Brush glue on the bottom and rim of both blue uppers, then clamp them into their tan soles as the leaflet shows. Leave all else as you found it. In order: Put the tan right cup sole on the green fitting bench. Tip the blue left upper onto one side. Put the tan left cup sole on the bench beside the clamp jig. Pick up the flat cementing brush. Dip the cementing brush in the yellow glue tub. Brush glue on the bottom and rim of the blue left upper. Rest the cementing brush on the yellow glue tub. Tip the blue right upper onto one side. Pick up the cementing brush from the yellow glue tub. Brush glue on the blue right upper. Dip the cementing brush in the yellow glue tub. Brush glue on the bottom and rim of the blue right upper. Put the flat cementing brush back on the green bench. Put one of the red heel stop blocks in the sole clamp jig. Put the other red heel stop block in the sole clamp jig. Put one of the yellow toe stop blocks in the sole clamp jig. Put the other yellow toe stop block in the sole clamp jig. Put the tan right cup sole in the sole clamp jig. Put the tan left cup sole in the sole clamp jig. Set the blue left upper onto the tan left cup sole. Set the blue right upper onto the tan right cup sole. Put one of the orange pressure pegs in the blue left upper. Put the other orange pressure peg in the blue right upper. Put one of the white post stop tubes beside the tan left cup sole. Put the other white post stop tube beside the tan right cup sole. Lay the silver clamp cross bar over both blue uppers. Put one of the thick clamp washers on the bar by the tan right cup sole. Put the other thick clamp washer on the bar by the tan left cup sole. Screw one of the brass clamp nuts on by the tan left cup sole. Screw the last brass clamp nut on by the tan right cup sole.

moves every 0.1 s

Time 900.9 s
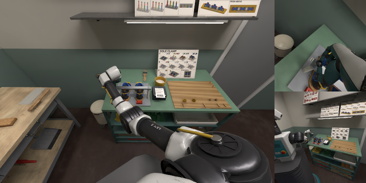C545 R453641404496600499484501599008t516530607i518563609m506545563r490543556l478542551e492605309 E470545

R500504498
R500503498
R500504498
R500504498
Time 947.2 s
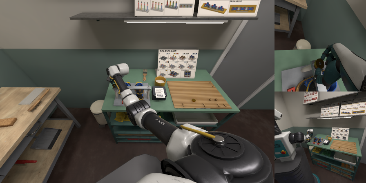C545 R452641405501600501424499565018t519524607i517569608m506545570r490542562l478541556e499602316 E470545

Rt496498500i504503500
Rt491500500i509500500
Rt487502500i512497500
Rt489503500i511496500
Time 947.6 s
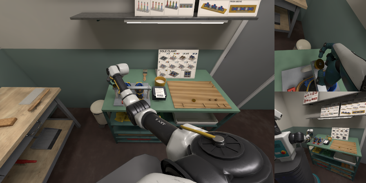C545 R452641405501600501424500565018t508524607i528570608m506545570r490542562l478541556e499602316 E470545

Rt494505500i504494500
Rt501508499i498492498
Rt505510498i495490497
Rt507507499
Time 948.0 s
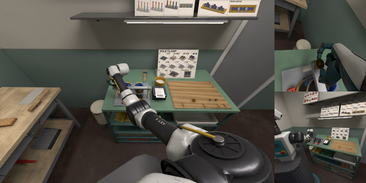C545 R452641405501600501424500565009t505530606i530564608m506545570r490542562l478541556e499602316 E470545

Ri496493498
Rt507505498i495494497
Rt507505498i494494497
Rt508505497i493494496
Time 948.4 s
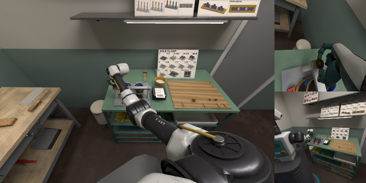C545 R452640405501600501424500565011t509529607i527566609m506545570r490542562l478541556e499601316 E470545

Rt509505497i494493496
Rt509505496i494492496
Rt507505496i495492496
R498499498t506506496
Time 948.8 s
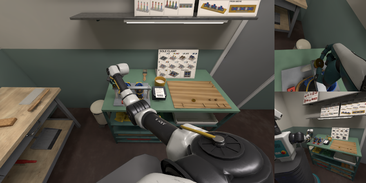C545 R452641405501600501424500565013t517527607i519567609m506545570r490542562l478541556e499601316 E470545

Rt502498499i498500499
Rt501497500i499503500
Rt500496500i499505500
Rt498497500i502504500
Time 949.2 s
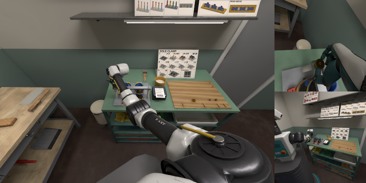C545 R452641405501600501424500565019t518524606i517571608m506545570r490542562l478541556e499602316 E470545

Rt493499500i507501500
Rt489501500i512498500
Rt487503500i512496500
Rt492504500i507495500
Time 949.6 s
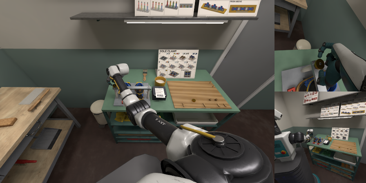C545 R452641405501600501424500565017t506525606i531569608m506545570r490542562l478541556e499602316 E470545

Rt499506500i501493499
Rt504509499i496490498
Rt506510498i495490497
Rt506506499i495493498
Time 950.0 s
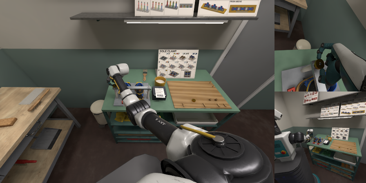C545 R452641405501600501424500565010t506529607i530564608m506545570r490542562l478541556e499602316 E470545

Rt507506498i495494497
Rt507505498i494494497
Rt508506497i494494496
Rt509505497i494493496
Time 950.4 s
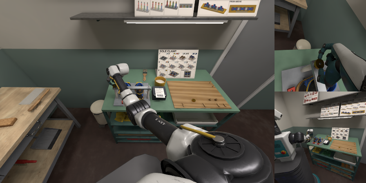C545 R452641405501600501424500565012t510529608i526567609m506545570r490542562l478541556e499601316 E470545

Rt508505496i494493496
Rt508506496i495492496
Rt506506496i496492496
Rt505507497
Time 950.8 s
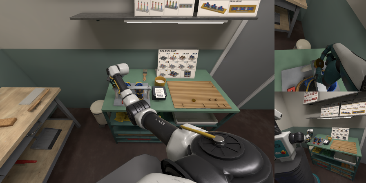C545 R452641405501600501424500565014t518527607i518567608m506545570r490542562l478541556e499601316 E470545

Rt501498500i498502500
Rt500496500i499505500
Rt499496500i501505500
Rt495498500i505503500
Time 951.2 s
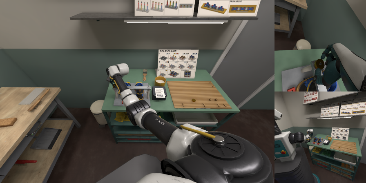C545 R452641405501600501424500565020t518523607i518571608m506545570r490542562l478541556e499602316 E470545

Rt490500500i510499500
Rt487502500i512496500
Rt490504500i510495500
Rt496506499i503494499
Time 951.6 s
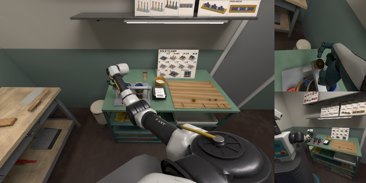C545 R452641405501600501424500565016t504525607i531567608m506545570r490542562l478541556e499602316 E470545

Rt503509499i498492498
Rt506510498i495490497
Rt506507499
Rt506506498i495493497
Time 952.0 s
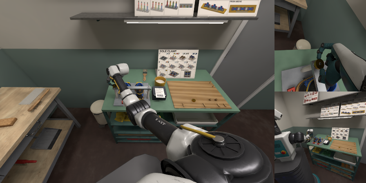C545 R452641405501600502424500565009t506530607i530564608m506545570r490542562l478541556e499602316 E470545

Rt507505498i494494497
Rt508505498i494494497
Rt509505497i494494496
Rt509505496i494493496
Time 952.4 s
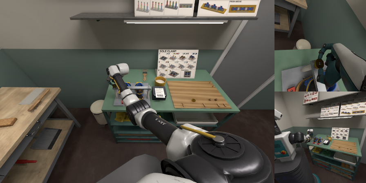C545 R452641405501600501424500565012t511528608i525567609m506545570r490542562l478541556e499601316 E470545

Rt508505496i494492496
Rt507506496i495492496
hold
Rt502498499i498500499
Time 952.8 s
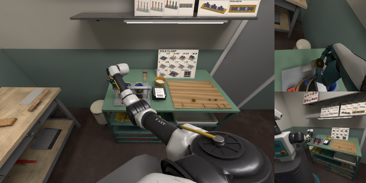C545 R452641405501600501424500565014t518527607i518567608m506545570r490542562l478541556e499602316 E470545

Rt501496500i499504500
R499498498i500505500
Rt497497500i503504500
Rt492500500i508500500
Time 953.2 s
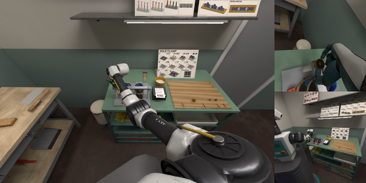C545 R452641405501600501424500565020t517523607i520572608m506545570r490542562l478541556e499602316 E470545

Rt488502500i512497500
Rt487503500i511496500
Rt493504500i506495500
Rt500507499i500493499
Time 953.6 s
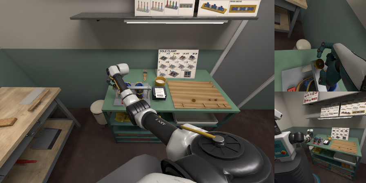C545 R452641405501600501424500565014t504526607i532567608m506545570r490542562l478541556e499602316 E470545

Rt505510498i495490497
Rt507508498i495491497
Rt506506499
Rt507505498i495493497
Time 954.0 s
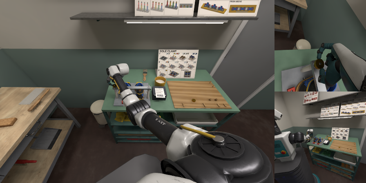C545 R452641405501600502424500565010t507529607i530564609m506545570r490542562l478541556e499602316 E470545

Rt507505498i494494497
Rt508505498i493494497
Rt508505497i493493496
Rt509505497i494492496
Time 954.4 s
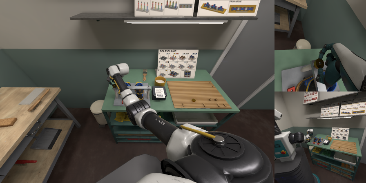C545 R452641405501600501424500565013t512528608i523568609m506545570r490542562l478541556e499601316 E470545

Rt508505496i495492496
Rt507506496
Rt502498499i497500499
Rt501497500i499502500
